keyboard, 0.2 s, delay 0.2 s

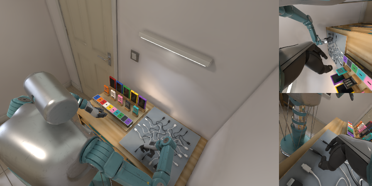R 135 1012 405, -15 97 -21, -82 0 58, 12, tips 17 27 106, 18 65 107, 7 44 74. L -169 819 601, 60 62 51, -65 0 76, 16, tips 15 -25 124, 15 -69 125, 6 -44 74. Base. Camera 1843, 6 71 70, 100 -9 0

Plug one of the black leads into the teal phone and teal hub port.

R> a4 f3 s5 thumb 0 3 -1 index 1 -4 -1
